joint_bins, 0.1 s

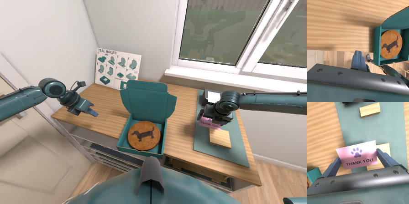R joints 98 59 -123 110 66 -60 80, 469 -307 945, 28 -10 -95, -33 -95 0, 105. L joints 61 66 -67 104 85 -69 9, 479 285 997, 21 -29 -93, -44 -88 18, 0. Torso joints 487. Base. Camera 112 -1 1420, 73 -1 -68, -1 -100 0

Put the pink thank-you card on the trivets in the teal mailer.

129 123 130 138 128 122 140 238 128 128 128 128 128 128 128 0 129 128 128 128
